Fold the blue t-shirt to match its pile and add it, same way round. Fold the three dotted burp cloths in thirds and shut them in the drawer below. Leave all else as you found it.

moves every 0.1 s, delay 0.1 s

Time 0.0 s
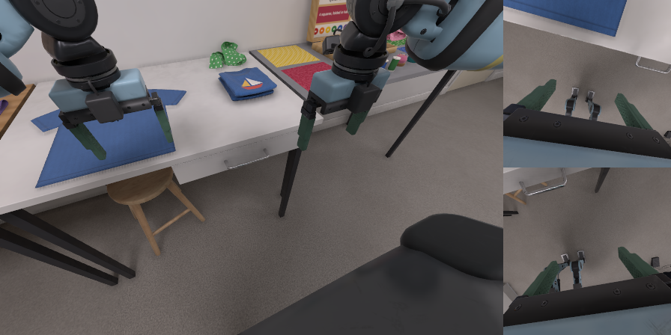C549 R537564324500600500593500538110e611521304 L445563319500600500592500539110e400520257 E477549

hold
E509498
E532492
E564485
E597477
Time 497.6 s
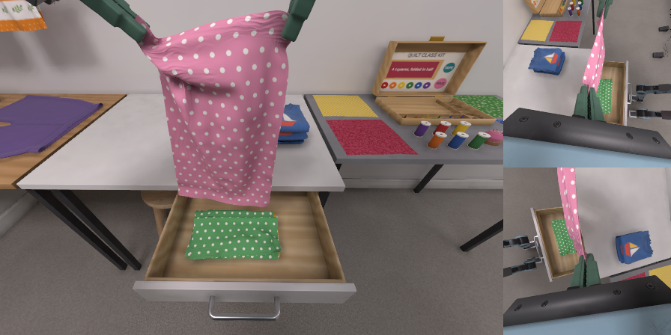C542 R511511329471592526502474596002e584499279 L463510331567572518499526403003e392529283 E500542

hold
hold
hold
hold
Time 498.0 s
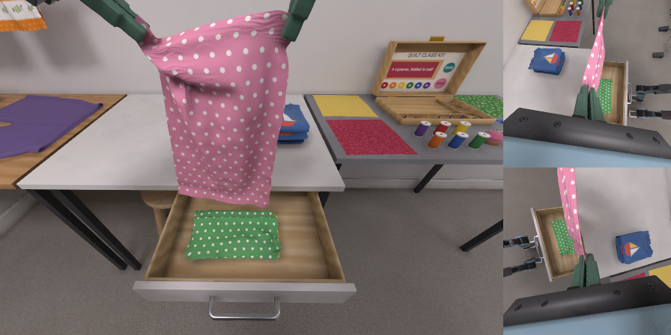C542 R511511329471592526502474596002e584499279 L463510331567572518499526403003e392529283 E500542

hold
hold
R500500500
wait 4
R500501500 L500502500
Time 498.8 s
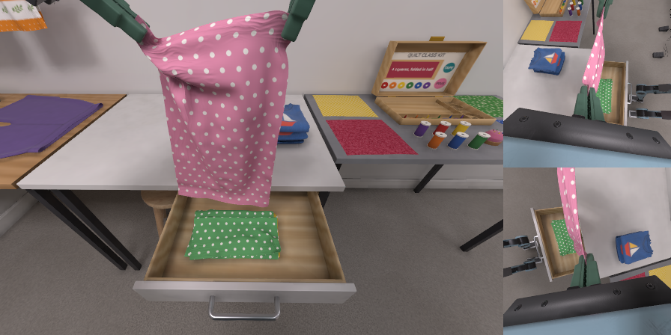C542 R511511329471592526502474596002e584499279 L463510331567572518499526403003e392529283 E500542

R500502501 L500506500
R501505502499500500500 L501511501499500499500
R501507502 L502515501
R501509502498500500500 L502519501498501499500
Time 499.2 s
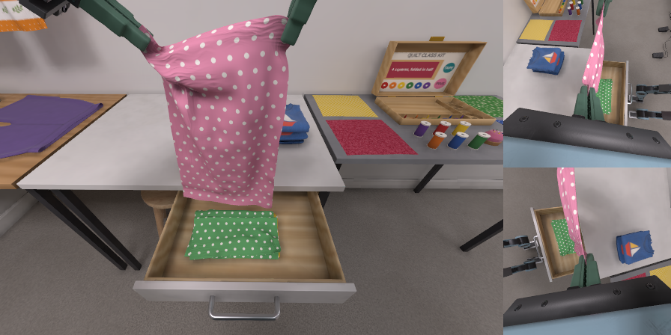C542 R511513330471592525502475597002e584500279 L463513331568571518499525403003e391531283 E500542

R501510502498500500500 L502521501498501499500
R501510503498500500500 L502521501498500499500
R502509503498500500500 L502520501498500499500
R502508502 L502519501
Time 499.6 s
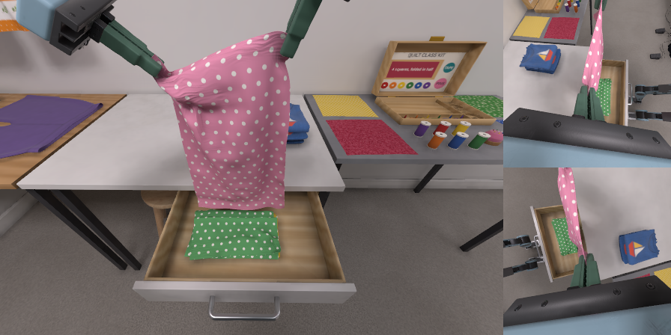C542 R512518331471593522502478597002e585503281 L464523331569571515499522403003e389539282 E500542

R501508502499500499500 L502518501499500500500
R501505502 L501513501498500500500
R500503501499500500500 L501507500
L500503500
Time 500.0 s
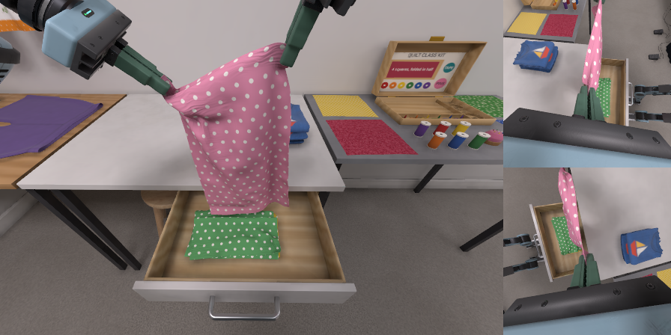C542 R512520332472594521502479598002e585504281 L465529332570570514498521402003e388543282 E500542

L500501500500500500500
R501499500
hold
hold
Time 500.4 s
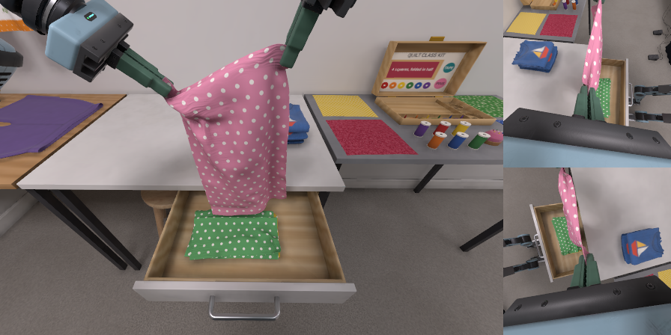C542 R512521332471594521502479598002e585504281 L465529332570570514498521402003e388543282 E500542

hold
hold
hold
hold
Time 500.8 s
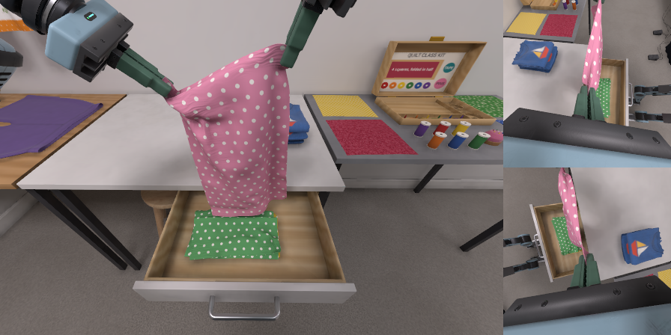C542 R512520332471594521502479598002e585504281 L465529332570570514498521402003e388543282 E500542

hold
hold
hold
hold
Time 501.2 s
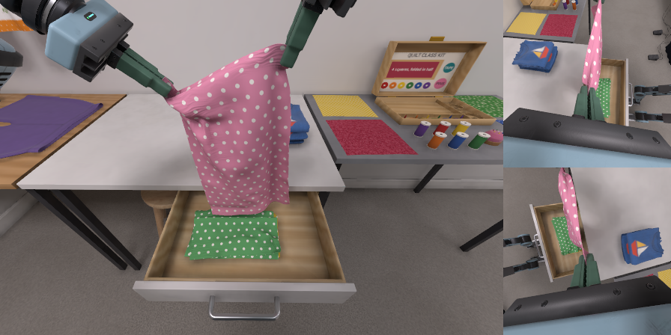C542 R512520332471594521502479598002e585504281 L465529332570570514498521402003e388543282 E500542

hold
hold
hold
L499500500
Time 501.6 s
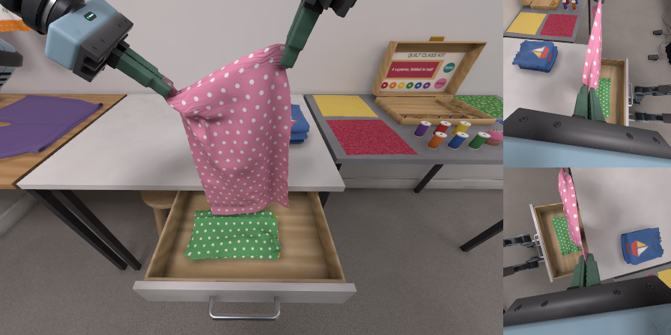C542 R512520332471594521502479598002e585504281 L465529332570570514498521402003e388543282 E500542

R499500499500500499500 L498499500
R499501499500500497500 L496497500
R499501499500501496500 L495496500
R498500499500501496500 L495495500
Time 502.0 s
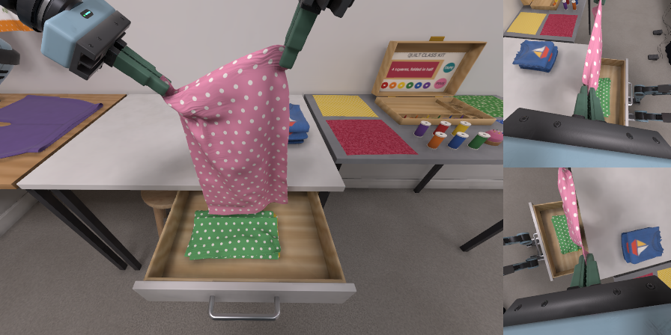C542 R512521332475595521502479598002e583504281 L464528332570570514498521402003e388542282 E500542

R498501499500501496500 L494495500
R498501499500501496500 L494495500
R498501499500500496500 L495496500
R498501499500500497500 L497497500
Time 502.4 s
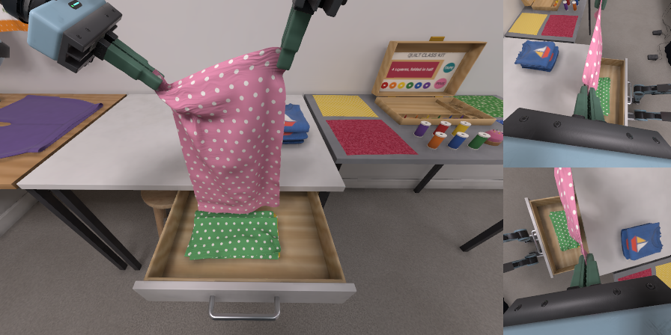C542 R511521331481596521502479598002e580502282 L462526332570570514498521402003e387541282 E500542

L498498500
hold
hold
hold
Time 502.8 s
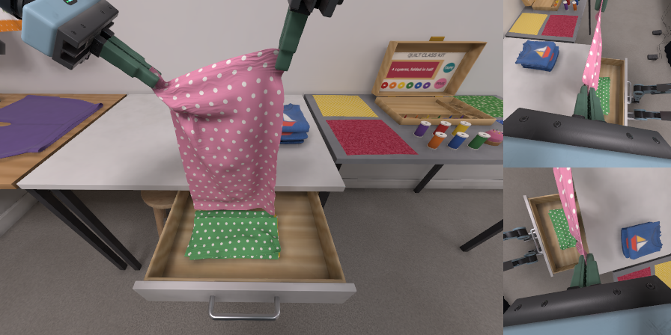C542 R510521331482596521502479598002e579502282 L461526332570570514498521402003e387541282 E500542

R500500500499500499500
hold
R500500499500500500500
hold
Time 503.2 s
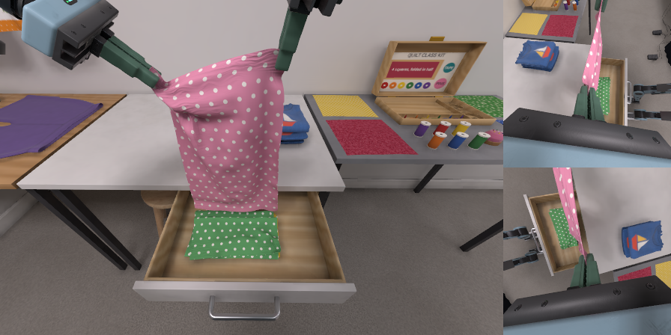C542 R510522331483596521502479598002e579502282 L461526332570570514498521402003e387541282 E500542

hold
hold
hold
hold
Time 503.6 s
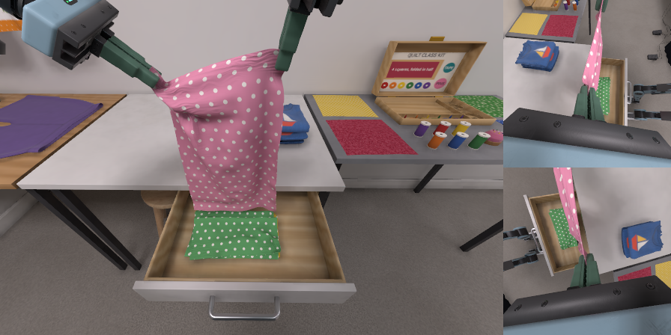C542 R510522331483596521502479598002e579502282 L461526332570570514498521402003e387541282 E500542

hold
hold
hold
hold
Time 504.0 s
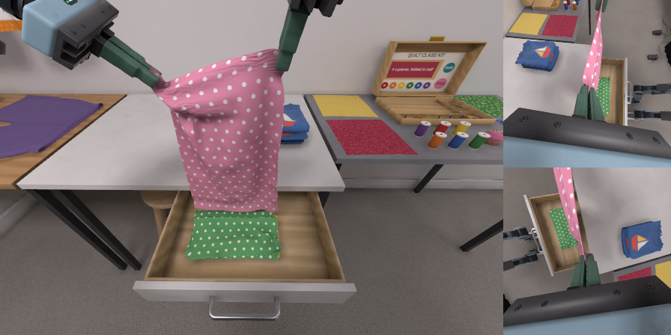C542 R510522331483596521502479598002e579502282 L461526332570570514498521402003e387541282 E500542

hold
hold
hold
hold
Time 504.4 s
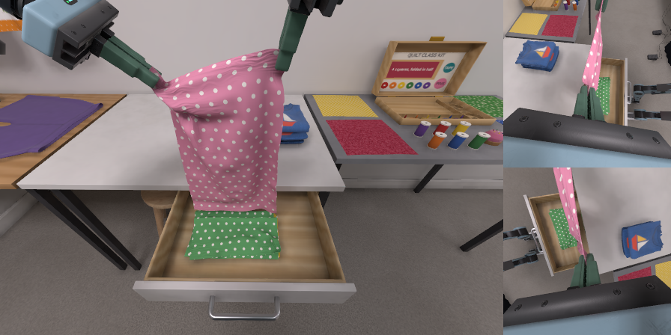C542 R510522331483596521502479598002e579502282 L461526332570570514498521402003e387541282 E500542

hold
hold
hold
hold
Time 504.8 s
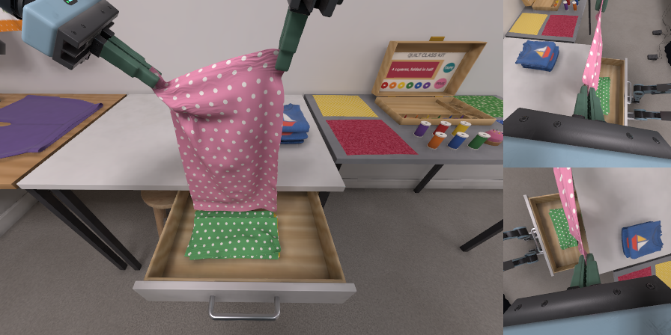C542 R510522331483596521502479598002e579502282 L461526332570570514498521402003e387541282 E500542

hold
R500502500 L499502500
R500504500 L499505500
R500508500 L500509500e496503497
R500512500 L500512499500501501500e495505496
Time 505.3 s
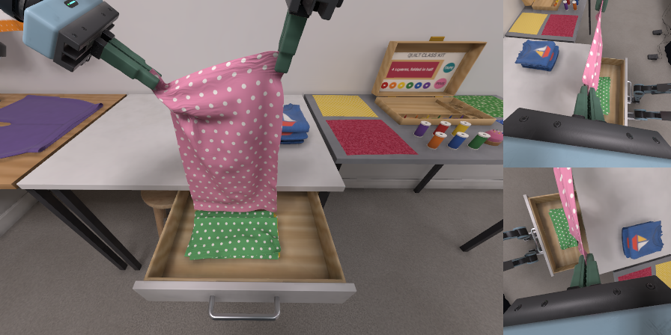C542 R510522331483596521502479598002e579502282 L461527332570570514498521402003e387542281 E500542

R500514499 L499514498e495508496
R500514497 L499514497e495510496
R500511490 L499512492e491507493
R500509484e511500496 L500509485e489506491
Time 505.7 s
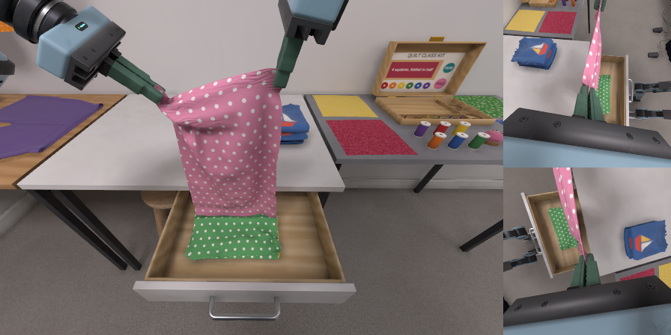C542 R510529330483596521502479598002e583505282 L461533331570571513497521402003e384545279 E500542

R500507480 L500507480
R500507479 L500507479
R500508480 L499508481
R500507481 L499508482
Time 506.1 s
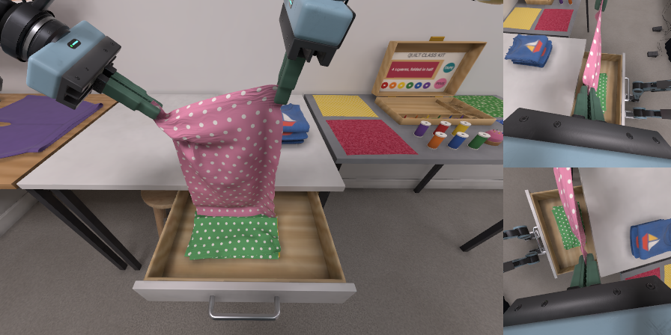C542 R510532321483596521502479598002e587505281 L461536322569571514498521402003e379548275 E500542

R500507482 L499508482
R500508481 L500508482
R500508482 L500508482
R500509483e507498496 L499509482
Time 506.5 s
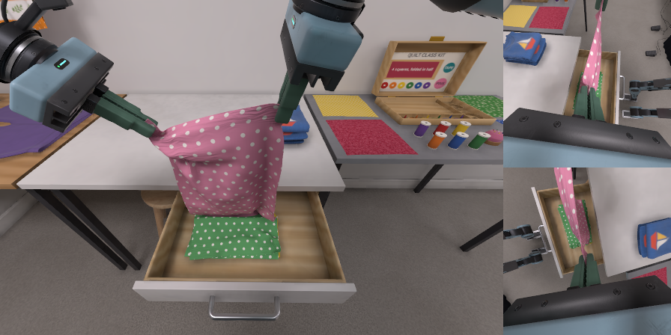C542 R510535314483596521502479598002e590506280 L461540315569571514498521402003e376550271 E500542

R500510483 L499510483
R500509482 L499510483
R500510483 L500511483
R500511483 L500511484
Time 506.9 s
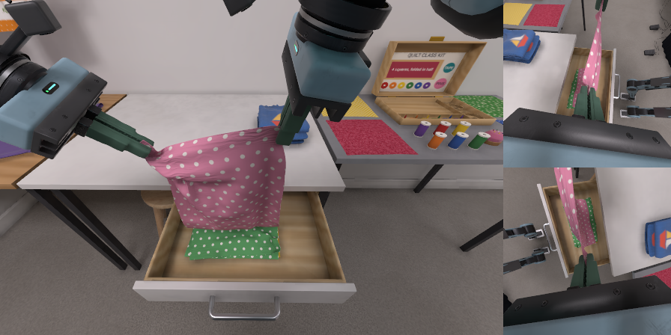C542 R510540305483596521502479598002e593506279 L461544307569571514498521402003e370553265 E500542

R500512484 L499511484
R500512484 L499512484
R500512484 L500512485
R500512485 L500512485
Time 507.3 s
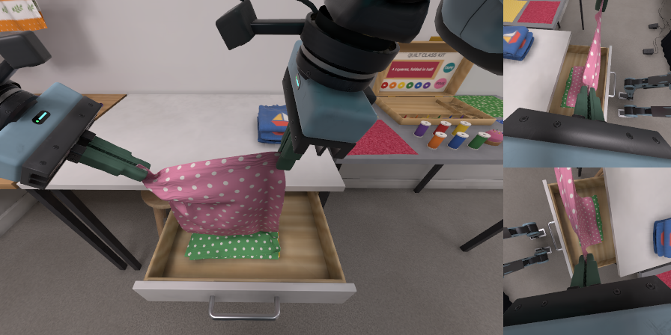C542 R510545298483596521502479598002e595507279 L460550300569571514498521402003e367555260 E500542

R500513486 L499513486
R500513486 L499513487
R500511488 L499511489
R500508491e501499499 L500509491
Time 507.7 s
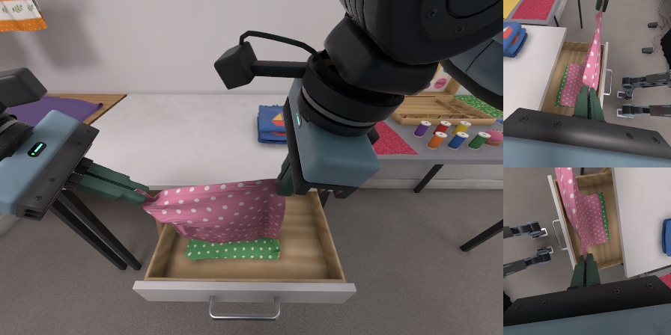C542 R509551292483596521502479598002e596509279 L460555294569571514498521402003e363556254 E500542

R500506494e502499499 L500506494
R500503497e499498499 L499504497
R501502499
hold
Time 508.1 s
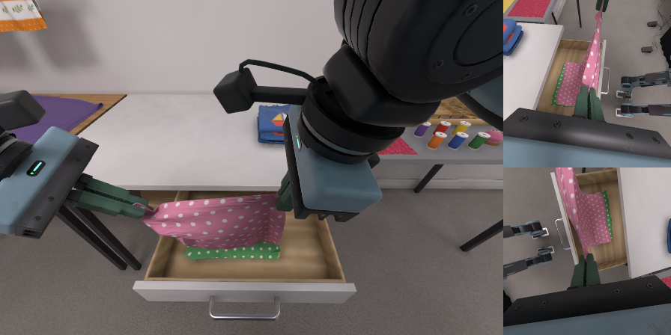C542 R509553290483596521502479598002e596508279 L460558292569571514498521402003e362556252 E500542

L500500500
hold
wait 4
R500501501 L500501501
R500503503 L500503502
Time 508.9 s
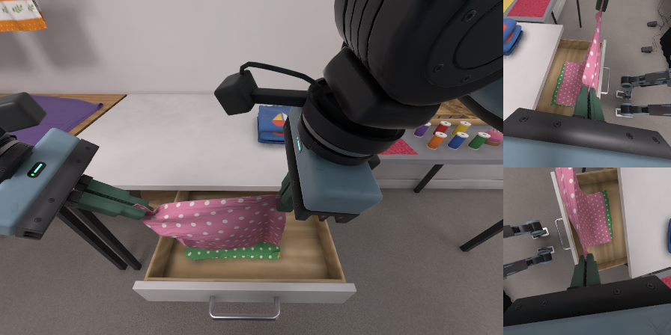C542 R509554290483596521502479598002e596508279 L460558292569571514498521402003e362556252 E500542

R499506506 L501506505
R499507509500500499500 L501508508500499500500
R500506514 L500506513e501501503
R500503518500500500500 L500503517
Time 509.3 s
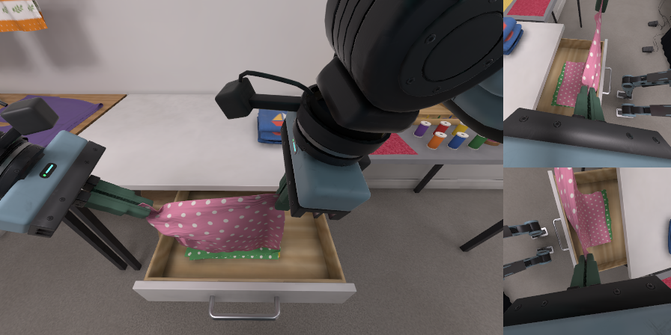C542 R509556292483596521502479598002e596510280 L461560294569571514498521402002e363557253 E500542

R501502522 L500501520
R501501523 L500502522500500500500
R500501522 L500502522
R500502522 L500502521
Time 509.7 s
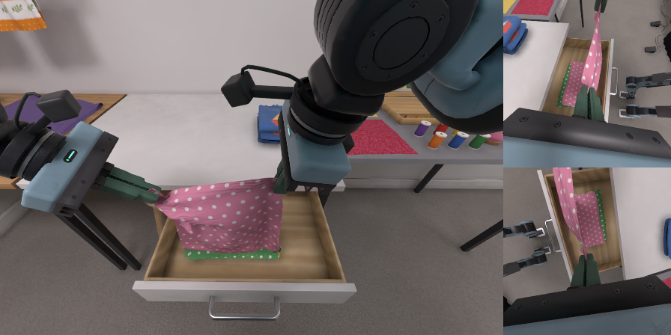C542 R509557302483596521502480598002e595513281 L461561303570570514498521402003e367559258 E500542

R500504520e498502502 L500505519
R500508518 L500508517
R501511517 L500511516
R501514517 L499515516
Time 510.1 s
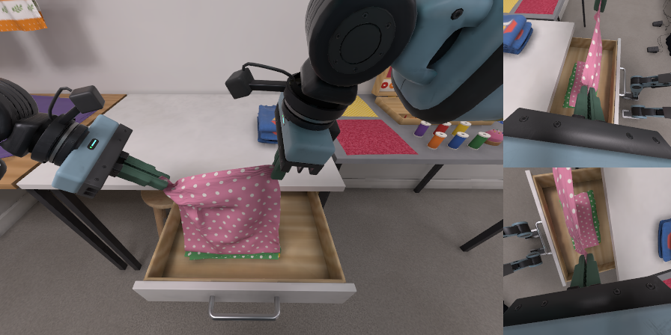C542 R510560311483596521502479598002e594516283 L461564312570571514498521402003e370561262 E500542

R500516516 L500517515
R500518516 L500517515
R500518516 L499517515
R500517516 L500517515
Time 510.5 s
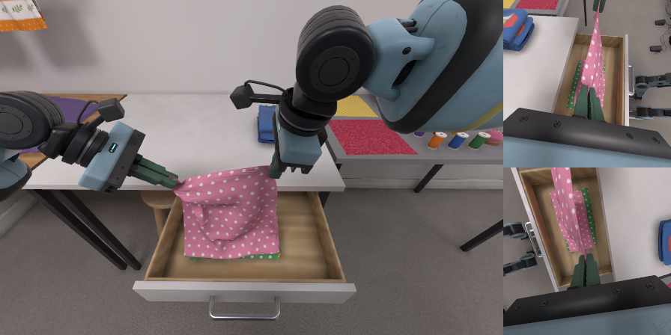C542 R510567318483596521502479598002e593521285 L461571319570570514498521402003e372565263 E500542

R501516516 L500516515
R501515516499500500500 L500515516499500500500
R500514517 L500514516
R500514517499500500500e496506503 L499514516499500500500
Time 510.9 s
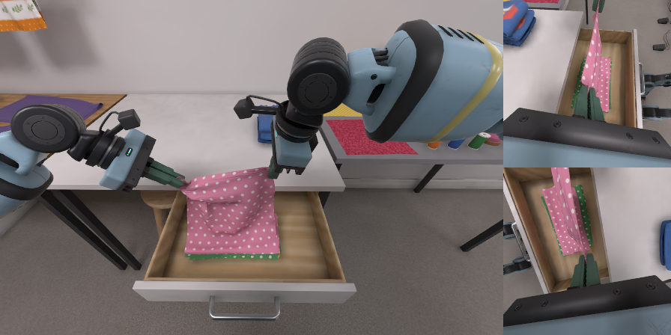C542 R510573325483597520502480598002e592524287 L461577325570570513498520402003e374567265 E500542

R501514517499500500500 L499514516498499500500
R501514516499500500500 L500514516
R500514516499500500500 L500514516499500501500
R500514516498500500500 L500514516498500501500
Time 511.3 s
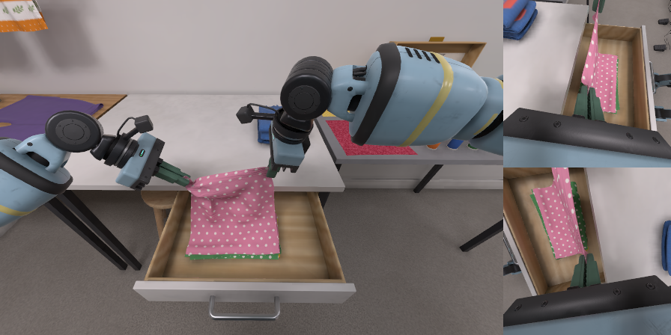C542 R510581333483597518502482598002e589529289 L461585333570571512498518402003e379571268 E500542

R500514516498500500500 L500514515498500500500
R500513515498500500500 L499513514
R501511513 L499511511499500500500
R501509510499500500500 L500509509
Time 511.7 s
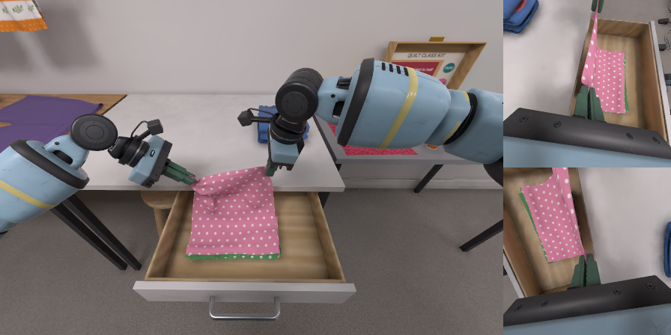C542 R510587340483597515502485599002e585533291 L461591339570571510498516401003e383573271 E500542

R501506507 L500506506499500500500
R500504504 L499504504
hold
hold
